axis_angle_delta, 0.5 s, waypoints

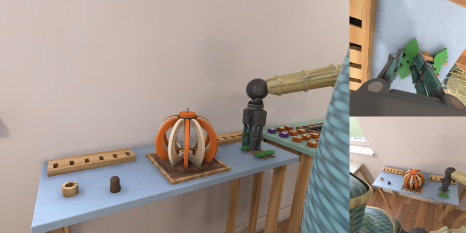R 599 -457 29, -1 0 -100, -99 15 1, 31. Camera 106 321 348, 78 -58 -24, -59 -81 3

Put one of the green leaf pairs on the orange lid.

position: 0.7 4.3 9.3; rotation: 0.00 0.01 1.00 26.7; gripper: 2.1
